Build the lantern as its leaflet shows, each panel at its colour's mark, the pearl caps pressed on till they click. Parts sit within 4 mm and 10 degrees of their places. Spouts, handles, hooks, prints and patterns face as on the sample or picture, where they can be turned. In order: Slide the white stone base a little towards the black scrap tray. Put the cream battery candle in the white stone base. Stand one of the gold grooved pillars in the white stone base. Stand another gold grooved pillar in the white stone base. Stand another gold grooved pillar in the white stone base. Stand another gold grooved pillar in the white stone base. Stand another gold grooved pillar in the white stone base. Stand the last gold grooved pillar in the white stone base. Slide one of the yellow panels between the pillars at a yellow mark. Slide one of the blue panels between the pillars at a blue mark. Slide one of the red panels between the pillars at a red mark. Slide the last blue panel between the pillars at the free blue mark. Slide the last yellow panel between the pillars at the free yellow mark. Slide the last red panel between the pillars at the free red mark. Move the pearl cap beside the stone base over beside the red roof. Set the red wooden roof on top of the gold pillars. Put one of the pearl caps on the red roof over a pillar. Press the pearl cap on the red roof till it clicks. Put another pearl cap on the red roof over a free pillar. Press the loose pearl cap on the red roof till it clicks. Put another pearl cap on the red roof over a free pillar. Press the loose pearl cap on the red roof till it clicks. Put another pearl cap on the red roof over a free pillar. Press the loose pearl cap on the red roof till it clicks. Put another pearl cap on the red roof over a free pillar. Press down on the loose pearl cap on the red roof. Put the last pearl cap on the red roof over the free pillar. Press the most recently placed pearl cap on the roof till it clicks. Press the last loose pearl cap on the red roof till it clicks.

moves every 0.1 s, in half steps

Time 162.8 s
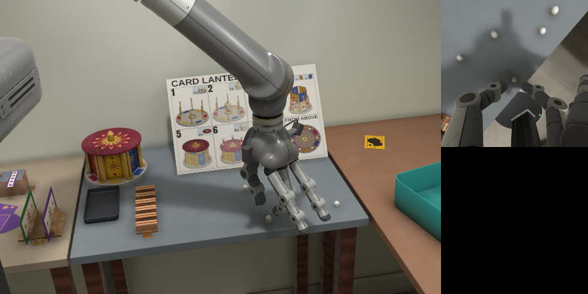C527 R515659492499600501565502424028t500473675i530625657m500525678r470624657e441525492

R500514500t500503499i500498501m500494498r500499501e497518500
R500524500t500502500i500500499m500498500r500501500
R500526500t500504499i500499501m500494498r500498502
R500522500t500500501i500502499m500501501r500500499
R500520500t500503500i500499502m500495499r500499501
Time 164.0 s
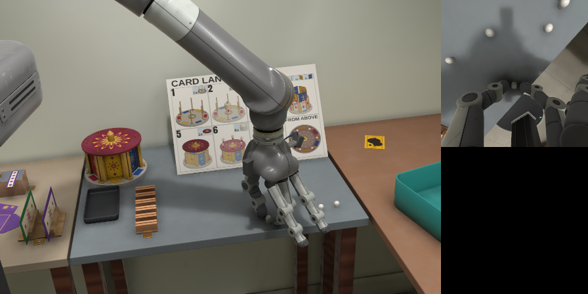C527 R515666492499600502565502424021t500477676i530624657m500521678r470621660e442532491

Rt500505500
Rt500506500m500495500
Rt500506500m500495500
Rt500506500m500495500
Rt500506500m500495500
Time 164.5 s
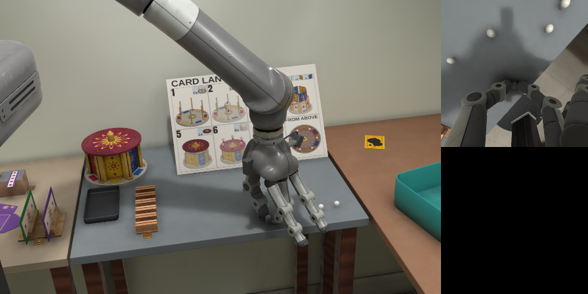C527 R515666492499600502565502424009t500483676i530624657m500516678r470621660e442531491

Rt500506500m500495500
Rt500503498i500500499m500496498r500503497
Rt500506497i500497502m500490496r500500499
R500506497t500510495i500493506m500485493r500496503
Ri500493506r500494505
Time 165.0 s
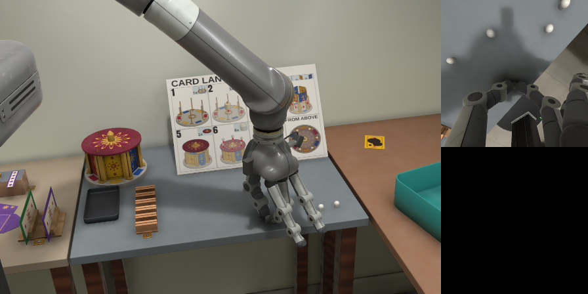C527 R515666492499600502565502424005t500485676i530616664m500513678r470615665e442531491

R500502497t500509496i500494504m500488495r500495504
R498488499t500505499i500497502m500493498r500499501
R496472502i500500499r500501499
R482466511t500505498i500498501r500502498
R463470521t500505498i500496503m500493497r500501499
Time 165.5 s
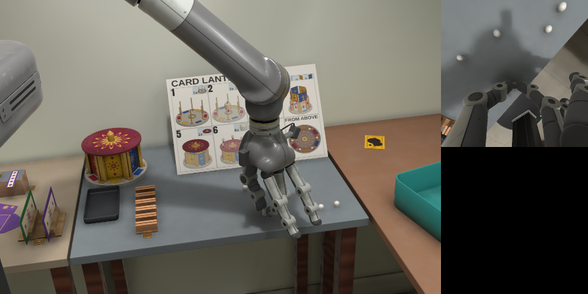C527 R512661494499600502565502424006t500485676i530611667m500514678r470610669e440527492

R437470535i500493505
R418468548i500495503r500503498e420468518
R407468554i500498501r500503498e410468517
R402470558i500499500m500492497e406468511
R397470556i500498501e407472506
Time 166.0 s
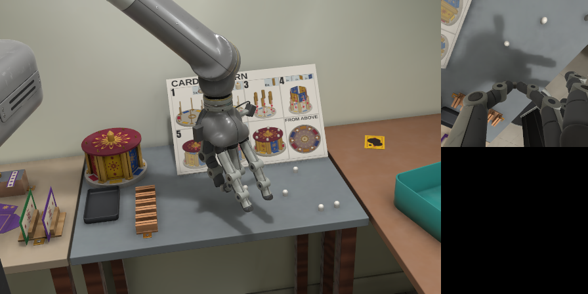C527 R488652507500600502565501424005t500485676i530606671m500514678r470612668e418518496

R398466559497500500500r500501499
R399468558i500501499r500502498
R400472556i500503498r500503498
R400470559i500504497r500505496
R399470558i500504498e419482483
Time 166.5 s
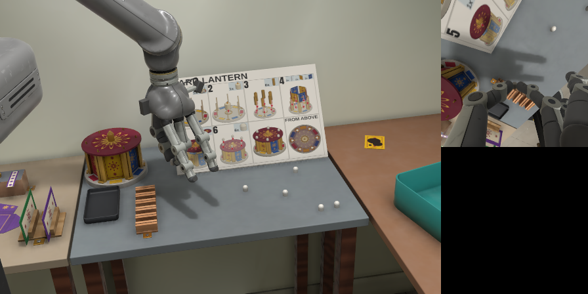C527 R460644523500600500565500424005t500485676i530607670m500514678r470612668e394510495

R399470561r500505496e418488479
R402472558
R409478553
R419484546500500500500
R440492535
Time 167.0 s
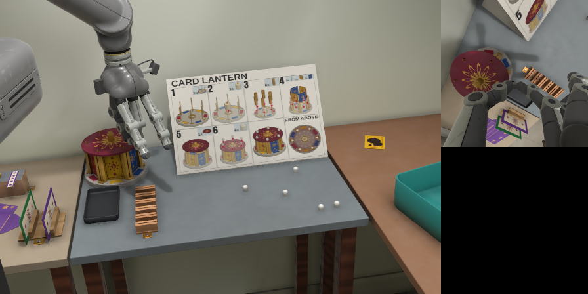C527 R435637537500600500565500424005t500485676i530610669m500514678r470612667e375508489

R460500524
R482504511
Rr500503497
Ri500498501m500493497r500502499
Ri500497502r500501499
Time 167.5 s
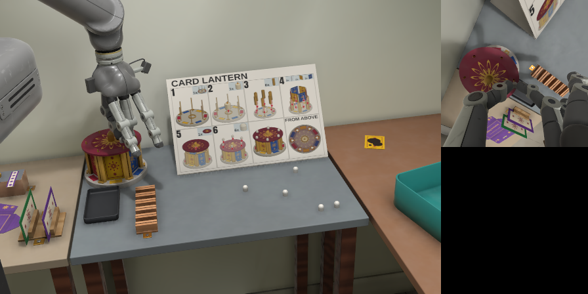C527 R432638539500600500565500424005t500485676i530608669m500514678r470612667e372509488

R500502500i500497502
R500508500i500496502
R500512503i500498501r500496502
R500514503i500498501r500495503
R499512502i500498501r500494503
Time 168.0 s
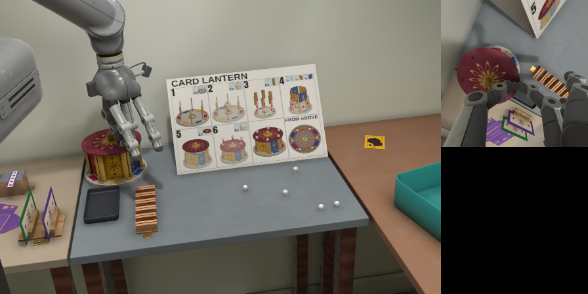C527 R432641540500600500565500424006t500485676i530605672m500514678r470609669e373510488

R500512500r500494503
R500510500
R500506500
hold
hold
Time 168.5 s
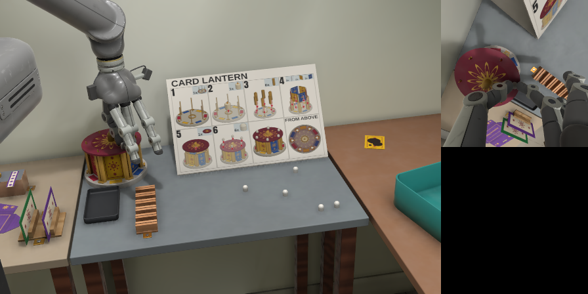C527 R432642540500600500565500424006t500485676i530603672m500514678r470604671e373512489

Rt500502499m500496499
Rt500501500m500499500
Rt500498500m500502500
R498498499498500499500t500497500m500503500
R498486499494500495500t500496500m500504500
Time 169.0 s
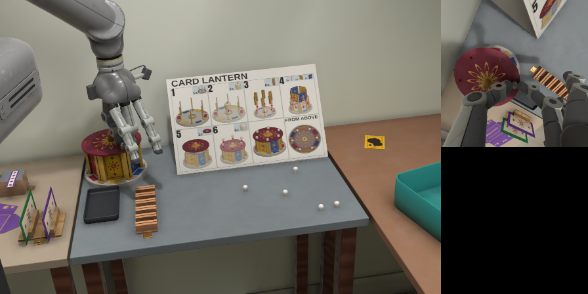C527 R432642540501600499565499424010t500483676i530603672m500517678r470604671e373512488

R498474499489500491500t500494500i500506496m500504500r500506497
R500480500492500493500i500514491m500502500r500512492
Ri500515490r500514491
R503500500i500513491r500513491
Ri500509493r500509493
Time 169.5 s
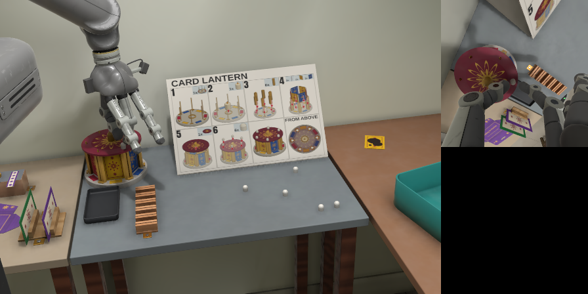C527 R432639539504600495565493424018t500478676i530620661m500519678r470621661e371512487

Rt500506500i500506494m500495500r500506495
Rm500494500
Rt500506500i500502498m500494500
Rt500506500m500494500
Rt500506500m500494500
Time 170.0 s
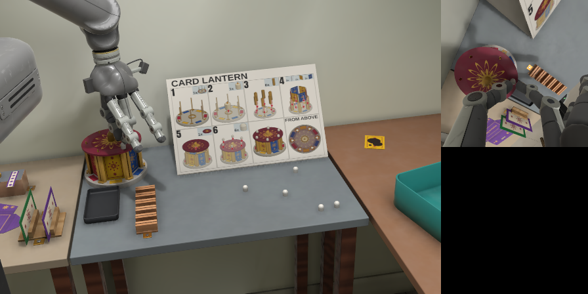C527 R432638539504600495565493424004t500485676i530625657m500512679r470624657e371512487

Rt500506500m500494500
R500502500t500504498m500495498
R500512500t500511495i500495504m500485493r500498502
R500524500t500513494i500493506m500481491r500491507e497526500
R500528500t500507498i500492506m500490497r500490508e503526503
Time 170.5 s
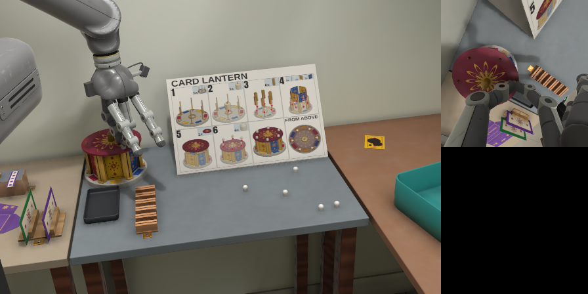C527 R432641540505600495565493424000t500490675i530620661m500508678r470619662e370514487

R498530499t500505499i500492506m500492497e503524503
R500530497i500492506r500493505e505522504
R500528497497500500500i500495504r500496503
Rt500503499i500499501r500499500
Ri500502498r500502498
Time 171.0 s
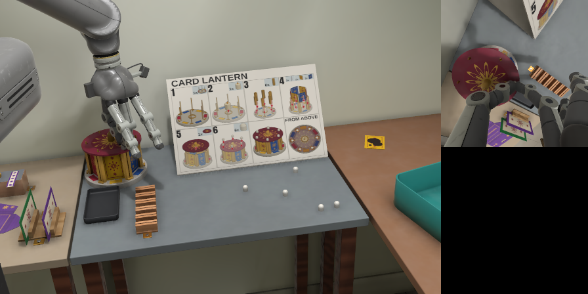C527 R432641540505600495565493424000t500492674i530612667m500509677r470612667e371515488

R501524496i500503498m500491498r500503498
R501502496t500499501i500505497m500496499r500505497
R501482496t500492501i500508494m500504500r500508494
R501482498t500488501i500509493m500510500r500509493
Ri500507494m500510501r500507494
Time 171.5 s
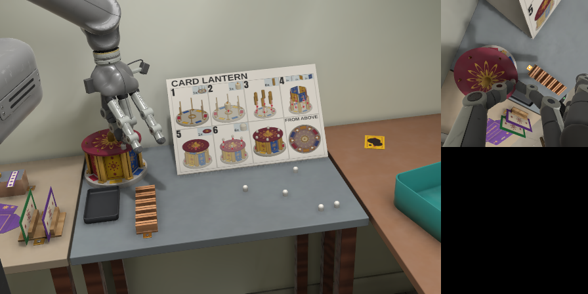C527 R432639540505600494565493424008t500483675i530622659m500514677r470622659e370513487

Rm500508501
hold
R503498500t500496500m500504500
R527492502t500495500m500505500
R557484508502500501500t500495500
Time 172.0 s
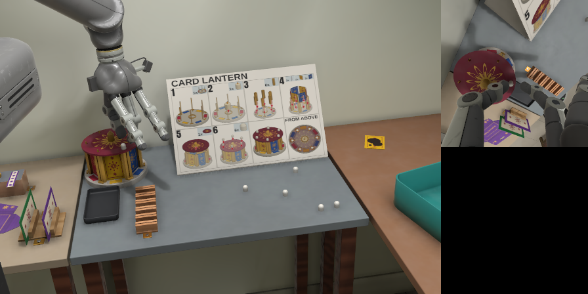C527 R436637540505600495565493424023t500476676i530625657m500522678r470624657e372513488

R590484510503500503500
R611488504503500503500
R621506489503500503500e588512527
R620526475505500504500
R615540465506500502500
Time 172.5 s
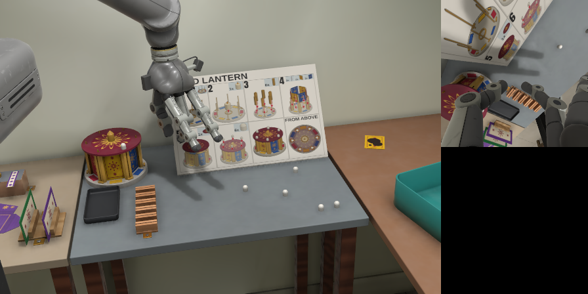C527 R466639538501600497565497424027t500474676i530625657m500524678r470624657e394514495

R612544460504500501500
R609550457504500501500
R606552458
R602552459503500503500e590546494
R591550463e581546489
